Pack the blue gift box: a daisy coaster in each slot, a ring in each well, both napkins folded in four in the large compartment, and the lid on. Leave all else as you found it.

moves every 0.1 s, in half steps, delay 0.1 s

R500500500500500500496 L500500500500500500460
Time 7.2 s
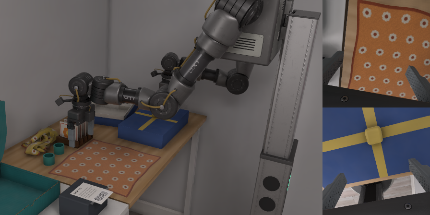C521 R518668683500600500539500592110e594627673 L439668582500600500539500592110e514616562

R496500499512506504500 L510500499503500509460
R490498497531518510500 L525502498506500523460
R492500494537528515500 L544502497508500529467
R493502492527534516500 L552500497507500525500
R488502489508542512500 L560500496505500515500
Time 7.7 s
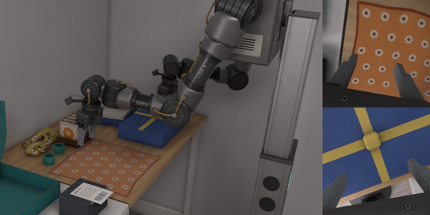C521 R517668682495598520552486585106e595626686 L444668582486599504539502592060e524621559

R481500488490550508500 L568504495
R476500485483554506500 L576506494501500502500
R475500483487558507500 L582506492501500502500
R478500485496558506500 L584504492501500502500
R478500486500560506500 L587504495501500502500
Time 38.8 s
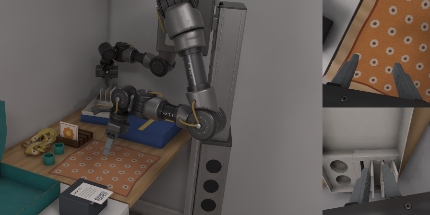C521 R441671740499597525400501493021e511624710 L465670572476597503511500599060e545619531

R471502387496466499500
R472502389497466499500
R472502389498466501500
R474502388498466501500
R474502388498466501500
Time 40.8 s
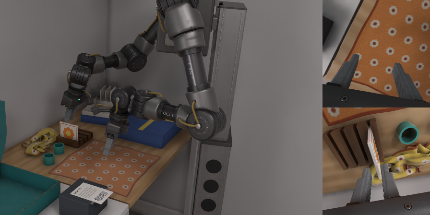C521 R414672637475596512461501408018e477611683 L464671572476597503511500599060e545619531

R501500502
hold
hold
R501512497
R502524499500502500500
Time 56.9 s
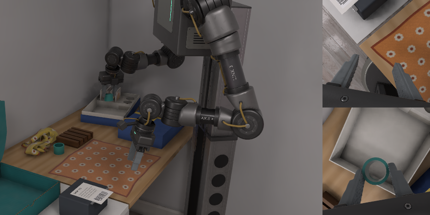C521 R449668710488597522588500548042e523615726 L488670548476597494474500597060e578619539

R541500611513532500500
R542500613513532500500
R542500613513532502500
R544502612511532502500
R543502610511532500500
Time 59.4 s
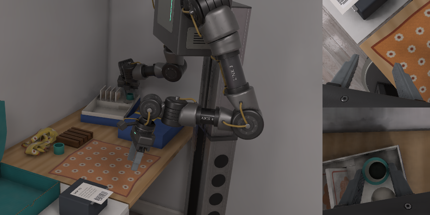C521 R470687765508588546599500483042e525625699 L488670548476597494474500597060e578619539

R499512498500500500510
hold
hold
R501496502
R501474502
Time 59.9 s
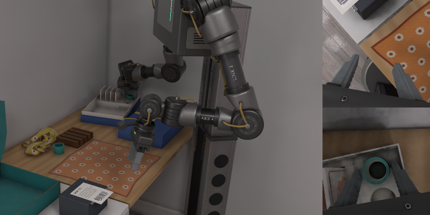C521 R470688765508588546599500483052e524625697 L488671548476597494474500597060e578619539

R501450502
R499438498
R496440489498498501507
R480454454493484498500
R465470417489468493500
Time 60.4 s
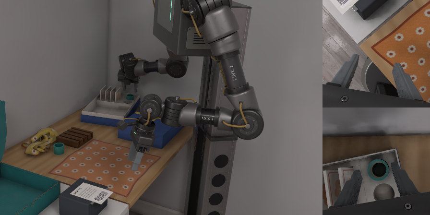C521 R470679765508588547599500483052e529621710 L488671548476597494474500597060e578619539

R457486394487460492500
R457496390487458494500
R456500386488458496500
R456500386488456496500
R453500385489456498500
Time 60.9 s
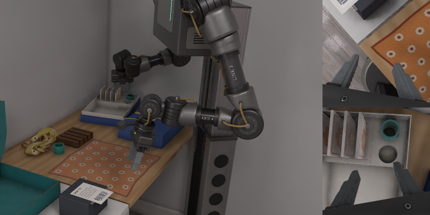C521 R460673741498592539599496516059e529613728 L488671548476597494474500597060e578619539

R453500385489458498500
R453500385488458496500
R454500387488458496500
R454500382489456498500
R455500384489456498500
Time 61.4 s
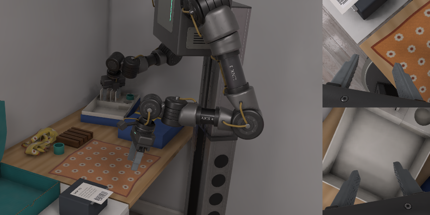C521 R448674712488595528586496551059e518614729 L488670548476597494474500597060e578619539

R455500384489458500500
R456498386492458501500
R455498389495458504500
R452498388498456507500
R454500387499456509500
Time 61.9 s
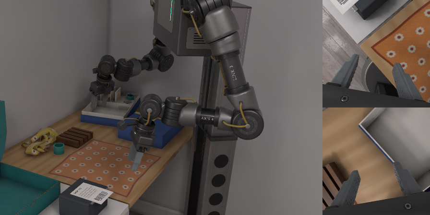C521 R437674684480597516562500579059e507620719 L488670548476597494474500597060e578619539

R454498387499456509500
R456498386499456509500
R454498387499458509500
R456498388499458509500
R456498386497458510500
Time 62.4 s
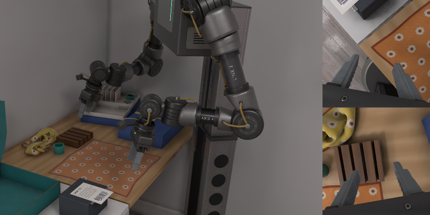C521 R425674656469595506528503596059e494624706 L488670548476597494474500597060e578619539

R456498388498458511500
R456498388500456511500
R456500388500454511500
R459510396500456511500
R470544421500456513500e507502436
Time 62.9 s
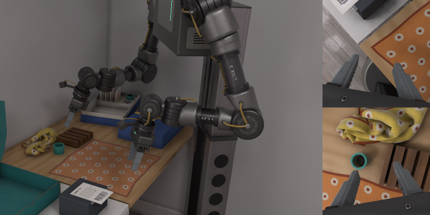C521 R413673627461592493490504599059e488626686 L488670548476597494474500597060e578619539

R482570455503460514500
R496558482501474510500
R499528496500488506500
hold
hold
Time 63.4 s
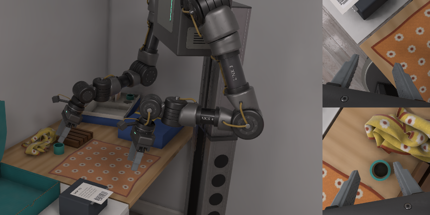C521 R409684616457589483463500593059e489626678 L488671548476597494474500597060e578619539

hold
R501510504
R500520506499500498500
R500524506
R498526505
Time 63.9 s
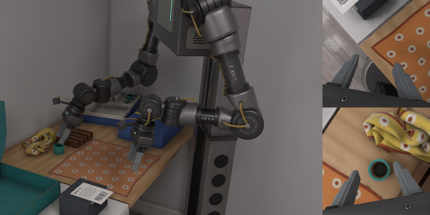C521 R409687616457588482462500593059e490627678 L488671548476597494474500597060e578619539

R499536504
R501542502500500500471
R500530500
R500512500
hold
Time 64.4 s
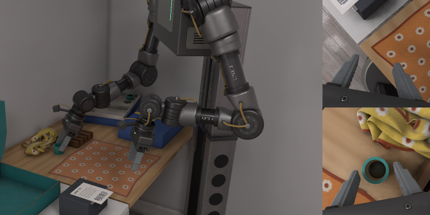C521 R409695617457589482462500593057e489626676 L488671548476597494474500597060e578619539

hold
hold
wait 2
R500496500
R500474500
R500450500
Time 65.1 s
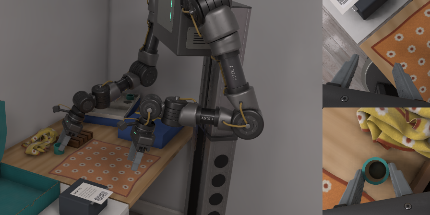C521 R409695617457589482462500593043e489626676 L488671548476597494474500597060e578619539

R500436500
R500434506500502500500
R510440528499516496500
R522450556499532492500
R535472583499540490500
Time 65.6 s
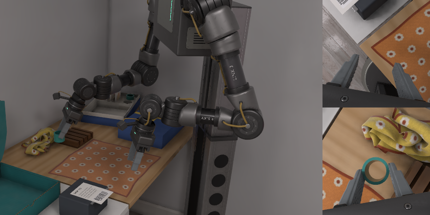C521 R409680619457589484466501594043e491627680 L488671548476597494474500597060e578619539

R543490599499540492500
R546502607501540491500
R545502609501540491500
R545504609501540491500
R547504609501540491500
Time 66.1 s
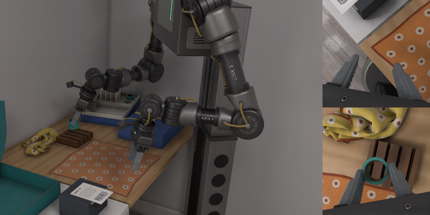C521 R420676643461592497500503600043e497627696 L488670548476597494474500597060e578619539

R546502607501540491500
R546502607501540491500
R546502607502540493500
R547502609502540493500
R544502607502540495500
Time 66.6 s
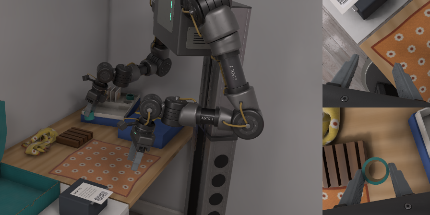C521 R432677670469595509534502594043e506623712 L488670548476597494474500597060e578619539

R545502605502540495500
R544502607504540501500
R544502607507540502500
R545500609508538504500
R545500609508538506500
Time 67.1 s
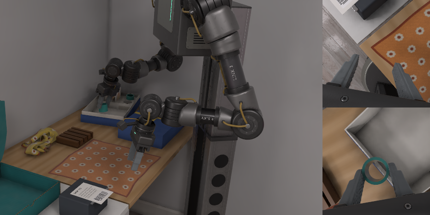C521 R444677697476595521565499576043e520618721 L488671548476597494474500597060e578619539

R546502607508540506500
R543500606510540505500
R544500607508540504500
R547502609508540504500
R550502607508540504500
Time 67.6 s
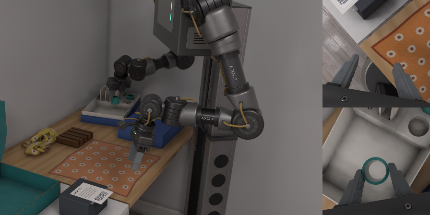C521 R454676721481592533585498553043e535616718 L488670548476597494474500597060e578619539

R545502605510538505500
R545514597510538505500
R537524582510536505500
R524520551506524504500
R510510522503512501500
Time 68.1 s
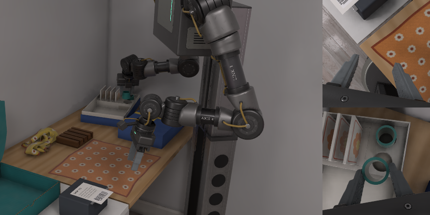C521 R467678749492589545598500518043e541619702 L488670548476597494474500597060e578619539

hold
hold
hold
hold
hold
R499518498
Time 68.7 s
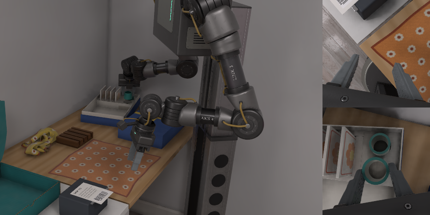C521 R468680752494588546599500512043e540620701 L488670548476597494474500597060e578619539

R499534498
R499536498
R500526500
R500514500
hold
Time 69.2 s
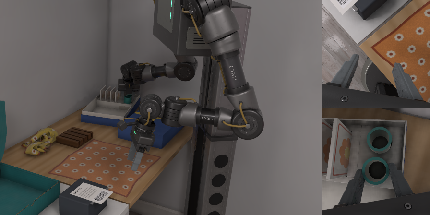C521 R468686752494588546599500512043e538622696 L488671548476597494474500597060e578619539

hold
hold
R500508500 L487504505493520487476
R500514500500500500514 L472506510490542476500
R499512498500500500509 L461506509497552480500e439532587
R497502499 L462508513509554490500e454524660
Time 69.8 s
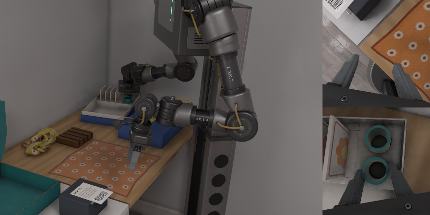C521 R468688751494588546599500512043e537622694 L486671549483598492488506599053e571621539

R501480502 L468510518509558497500e456514634
R501456504 L468510518499562498500e456510556
R500440500 L462510511492564501500e460510499
R500438489502498499484 L458512508492564501500
R502456463497482491500 L458510508492562501500
